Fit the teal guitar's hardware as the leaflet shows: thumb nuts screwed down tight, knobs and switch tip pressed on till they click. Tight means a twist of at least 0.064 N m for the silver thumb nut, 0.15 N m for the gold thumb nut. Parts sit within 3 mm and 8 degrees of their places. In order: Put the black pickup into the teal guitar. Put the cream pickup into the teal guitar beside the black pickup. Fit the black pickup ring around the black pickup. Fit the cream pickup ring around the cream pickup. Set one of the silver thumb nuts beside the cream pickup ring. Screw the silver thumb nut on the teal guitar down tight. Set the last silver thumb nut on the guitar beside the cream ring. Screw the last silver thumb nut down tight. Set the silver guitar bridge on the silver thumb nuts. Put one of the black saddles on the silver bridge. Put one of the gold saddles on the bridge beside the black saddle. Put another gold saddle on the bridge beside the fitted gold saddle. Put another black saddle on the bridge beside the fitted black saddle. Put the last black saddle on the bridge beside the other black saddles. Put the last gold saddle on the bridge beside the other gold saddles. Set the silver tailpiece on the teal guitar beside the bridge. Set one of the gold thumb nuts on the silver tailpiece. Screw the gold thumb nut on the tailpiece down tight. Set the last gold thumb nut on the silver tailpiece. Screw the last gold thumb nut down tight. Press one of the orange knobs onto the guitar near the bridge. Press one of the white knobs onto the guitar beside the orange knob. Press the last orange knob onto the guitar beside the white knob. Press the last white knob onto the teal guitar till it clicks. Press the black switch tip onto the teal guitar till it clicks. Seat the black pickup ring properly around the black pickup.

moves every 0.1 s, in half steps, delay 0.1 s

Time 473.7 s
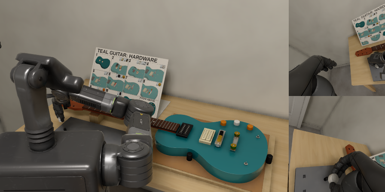C531 R408681510500600501453499588017t515531624i524564625m506563625r490542556l478542551e493655472 L369592478501600501500501400096t515512623i521394624m504394625r487393622l472396602e320600430

R614490487498508501500e598502487
R616496486500508500500e599506480
R615500484499510498500e598508472
R615500484499510498500
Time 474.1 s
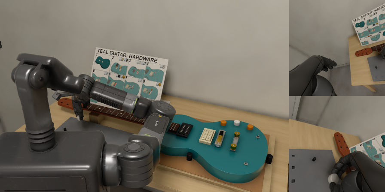C531 R430679508499600501459499591017t515531624i524564625m506563625r490542556l478542551e512655470 L369592478501600501500501400096t515512623i521394624m504394625r487393622l472396602e321600431

R613498485498510501500
R616498486498510501500
R613498485500508500500
R614498487499508498500
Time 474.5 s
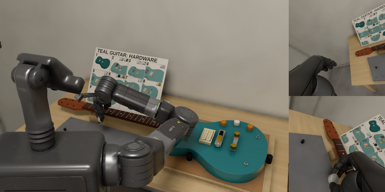C531 R453679505499600501466499594017t515531624i524564625m506563625r490542556l478542551e532657461 L369592478501600501500501400096t515512623i521394624m504394625r487393622l472396602e320600430

R613500485499510498500e586490435
R613498485500510500500
R613498485500510500500
R611498486498510501500
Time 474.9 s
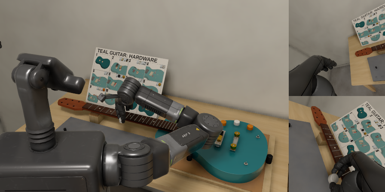C531 R473679502500600501471499596017t515531624i524564625m506563625r490542556l478542551e550656448 L369592478501600501500501400096t515512623i521394624m504394625r487393622l472396602e320601430

R613498485500510500500
R613498485500508500500
R613498485499508498500
R611498486499510498500
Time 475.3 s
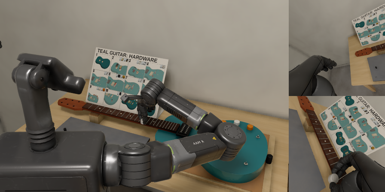C531 R496679500499600501477499597017t515531624i524564625m506563625r490542556l478542551e564653430 L369592478501600501500501400096t515512623i521394624m504394625r487393622l472396602e320601430

R611498486500510500500
R611496486500510500500
R611498486500510500500
R609498487500510500500
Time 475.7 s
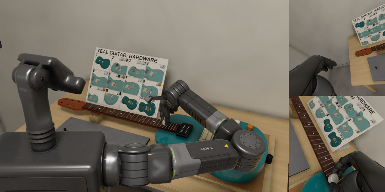C531 R522679497500600501485499599017t515531624i524564625m506563625r490542556l478542551e572647412 L369592478501600501500501400096t515512623i521394624m504394625r487393622l472396602e320601430

R611498486500510500500
R611498486500510500500t499513497i498492498m500493498r500501499
R611498486500510500500
R611498486500510500500
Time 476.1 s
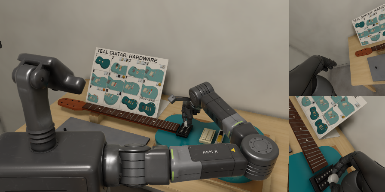C531 R545679494499600501492499600017t514531624i524563625m506563626r490543556l478542551e574639398 L369592478501600501500501400096t515512623i521394624m504394625r487393622l472396602e320601430

R609498487500508500500
R612498488500510500500t502514496i499494498m500493497
R612498488500510500500e500494482
R609498487500510500500
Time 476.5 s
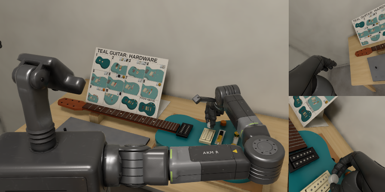C531 R568679491499600501498499600017t513531625i523563625m506563626r490543556l478542551e574634390 L369592478501600501500501400096t515512623i521394624m504394625r487393622l472396602e320601430

R609496487502508499500
R609498487501506497500
R609498487
R603498487
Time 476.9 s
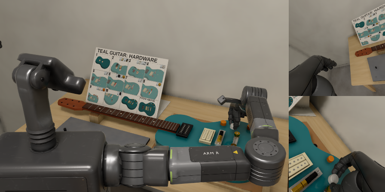C531 R590679488499600501503499600017t513531625i523563625m506563626r490543556l478542551e574634388 L370592478501600501500501400096t515512623i521394624m504394625r487393622l472396602e320600430

R597498488
R581504492
R565512493
R544520494
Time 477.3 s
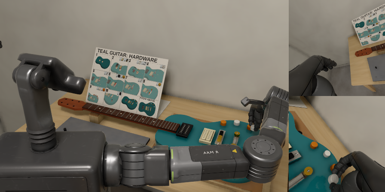C531 R609680486499600501503499600017t513531625i523563625m506563626r490543556l478542551e575637393 L370592478501600501500501400096t515512623i521394624m504394625r487393622l472396602e320601430

R522524496
R508520498
hold
Rt503514496
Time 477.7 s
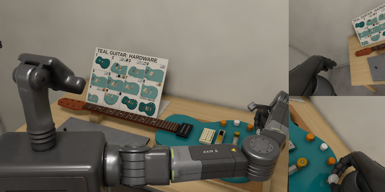C531 R614685486499600501503499600017t513531625i523563625m506563626r490543556l478542551e574639396 L370592478501600501500501400096t515512623i521394624m504394625r487393622l472396602e320601430

R497498499
hold
hold
R496500500498500501500
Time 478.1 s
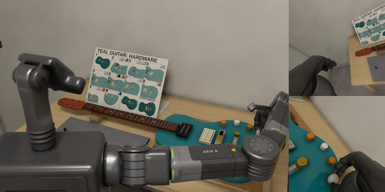C531 R614685486499600501503499600017t515531625i523563625m506562626r490543556l478542551e574639396 L369592478501600501500501400096t515512623i521394624m504394625r487393622l472396602e320601430

R493504499497500499500
R494506501
R497506499
R499508498
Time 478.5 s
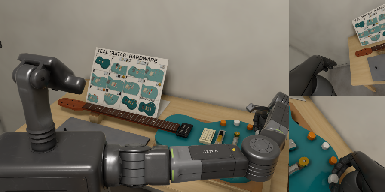C531 R614686486500600500503500600017t515531625i523563625m506562626r490543556l478542551e574639396 L369592478501600501500501400096t515512623i521394624m504394625r487393622l472396602e320601430

R499508498
hold
hold
hold
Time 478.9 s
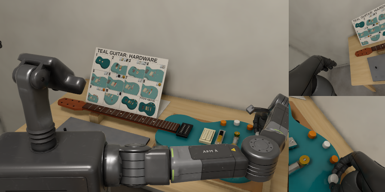C531 R614688485500600500503500600017t515531625i523563625m506562626r490543556l478542551e574639396 L370592478501600501500501400096t515512623i521394624m504394625r487393622l472396602e320601430

hold
Rt500514496
R494498501
hold
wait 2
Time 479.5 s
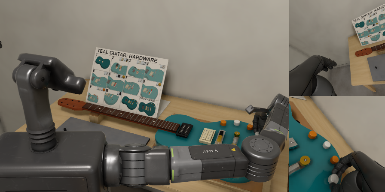C531 R613688485500600500503500600017t514531625i523563625m506562626r490543556l478542551e574639396 L370592478501600501500501400096t515512623i521394624m504394625r487393622l472396602e320601430

R496502502t502515495i499493498
R496506502t502516495m500492497
R496508500t502517495i499492498
R496508500
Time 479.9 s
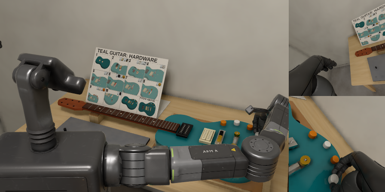C531 R613689486500600500503500600017t514531624i523563625m506562626r490543556l478542551e574639396 L370592478501600501500501400096t515512623i521394624m504394625r487393622l472396602e320601430

hold
hold
R496500502
R496494502
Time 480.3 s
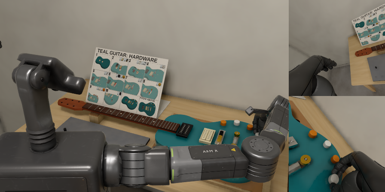C531 R613689485500600500504500600017t513531624i524563625m507562626r490543556l478542551e574639396 L369592478501600501500501400096t515512623i521394624m504394625r487393622l472396602e320601430

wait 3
Rt502513496i499495498m499494498
Rt501505499i500498499m500498499
Rt500499500i500501500m500501500
Rt500499500i500501500
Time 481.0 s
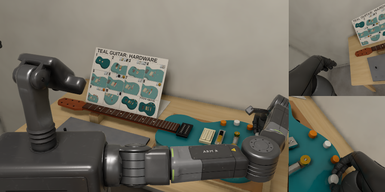C531 R613689486500600500503500600019t513529625i524563625m506563626r490543556l478542551e574639396 L370592478501600501500501400096t515512623i521394624m504394625r487393622l472396602e320601430

Rt500499500i500502500m500502500
R497496499t500498500i500503500m500503500
Rt501495499i500506500m500506499r500499501l500499501
Rt502492499i500507500m500507499r500499502l501497503
Rt501495500m500506500r500499505l501497504
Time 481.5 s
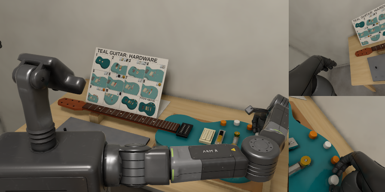C531 R613689486500600500503500600028t514525624i524568625m506568625r490542556l478542551e574639396 L369592478501600501500501400096t515512623i521394624m504394625r487393622l472396602e320601430

Rt501498500r500499504l501499505
Rm500501500r500499506l500500504
R497494499r500499505l500500502
R497488499r500499505l500500502
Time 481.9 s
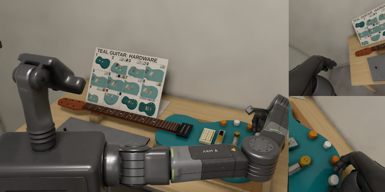C531 R613689486500600500503500600036t515521624i524572625m506572625r490541561l479539556e574639396 L369592478501600501500501400096t515512623i521394624m504394625r487393622l472396602e320601430

R498482501r500500502
R498476501r500500501l500500502
R498470501
R499462498l501500501
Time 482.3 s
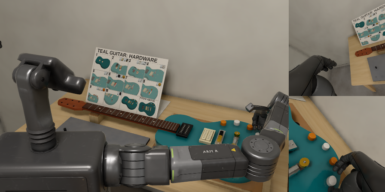C531 R613685486500600500503500600036t515521624i524572625m506572625r490540566l478539559e574639396 L370592478501600501500501400096t515512623i521394624m504394625r487393622l472396602e320601430

R497456499
R498454501
R498468501
hold
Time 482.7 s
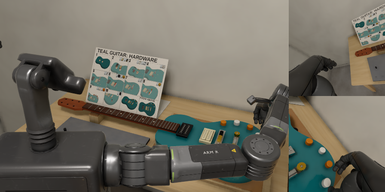C531 R613678486500600500503500600036t515521624i524572625m506572625r490540566l479539559e574638396 L370592478501600501500501400096t515512623i521394624m504394625r487393622l472396602e320601430

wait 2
Ri500502501m500499500
Rt500493501i499510502m499491496
Rt500481502i496522502m499479480
Rt500471500i495528499m499474461
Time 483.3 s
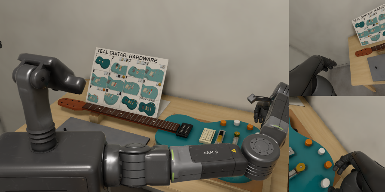C531 R613677486500600500503500600036t515521624i524573626m506571625r490540566l479539559e574639397 L370592478501600501500501400096t515512623i521394624m504394625r487393622l472396602e320601430

Rt500474497i494523496m500482457
Rm500493475
Rt500494498i496505498m501499489
Rm501500496
